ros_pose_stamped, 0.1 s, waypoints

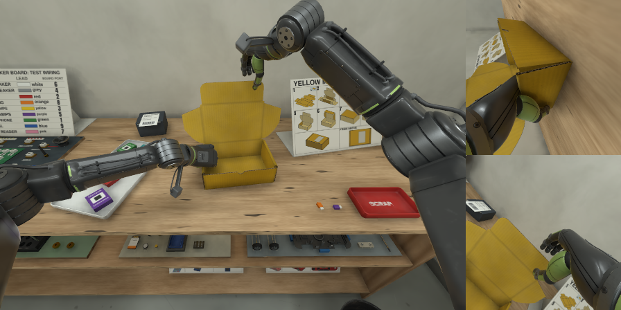R 675 -53 314, 40 7 -91, 83 38 40, 46, tips 15 16 124, 21 78 126, 4 78 126, -12 78 122, -27 80 109. L 622 108 30, 73 22 -65, -16 98 15, 6, tips 14 -36 124, 21 -58 124, 4 -56 126, -13 -55 122, -28 -56 109. Base. Head 0 39. Camera 109 0 477, 78 0 -63, 0 -100 0
right_pose: {position: {x: 0.6750, y: -0.0527, z: 0.3136}, orientation: {x: 0.538, y: 0.816, z: 0.145, w: 0.151}}
right_gripper: {position: 0.0463}
right_thumb: {thumb_x: 0.0150, thumb_y: 0.0162, thumb_z: 0.1242}
right_index: {index_x: 0.0214, index_y: 0.0775, index_z: 0.1256}
right_middle: {middle_x: 0.0041, middle_y: 0.0775, middle_z: 0.1255}
right_ring: {ring_x: -0.0123, ring_y: 0.0778, ring_z: 0.1219}
right_little: {little_x: -0.0274, little_y: 0.0803, little_z: 0.1093}
left_pose: {position: {x: 0.6222, y: 0.1076, z: 0.0295}, orientation: {x: -0.041, y: 0.907, z: 0.103, w: 0.406}}
left_gripper: {position: 0.0061}
left_thumb: {thumb_x: 0.0143, thumb_y: -0.0360, thumb_z: 0.1235}
left_index: {index_x: 0.0205, index_y: -0.0584, index_z: 0.1237}
left_middle: {middle_x: 0.0038, middle_y: -0.0558, middle_z: 0.1256}
left_ring: {ring_x: -0.0125, ring_y: -0.0545, ring_z: 0.1222}
left_little: {little_x: -0.0275, little_y: -0.0564, little_z: 0.1093}
base: {forward: 0.0000, left: 0.0000, turn_left: 0.000}
head: {pan: 0.002, tilt: 0.679}

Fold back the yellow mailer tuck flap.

right_pose: {position: {x: 0.6864, y: -0.0500, z: 0.3215}, orientation: {x: 0.564, y: 0.797, z: 0.153, w: 0.156}}
right_gripper: {position: 0.0461}
right_thumb: {thumb_x: 0.0149, thumb_y: 0.0167, thumb_z: 0.1243}
right_index: {index_x: 0.0213, index_y: 0.0775, index_z: 0.1258}
right_middle: {middle_x: 0.0042, middle_y: 0.0775, middle_z: 0.1257}
right_ring: {ring_x: -0.0122, ring_y: 0.0778, ring_z: 0.1218}
right_little: {little_x: -0.0278, little_y: 0.0801, little_z: 0.1092}
left_pose: {position: {x: 0.6225, y: 0.1076, z: 0.0276}, orientation: {x: -0.039, y: 0.904, z: 0.103, w: 0.413}}
left_gripper: {position: 0.0000}
left_thumb: {thumb_x: 0.0143, thumb_y: -0.0434, thumb_z: 0.1212}
left_index: {index_x: 0.0205, index_y: -0.0581, index_z: 0.1232}
left_middle: {middle_x: 0.0043, middle_y: -0.0515, middle_z: 0.1236}
left_ring: {ring_x: -0.0125, ring_y: -0.0544, ring_z: 0.1220}
base: {forward: 0.0000, left: -0.0001, turn_left: -0.001}
head: {pan: 0.015, tilt: 0.689}
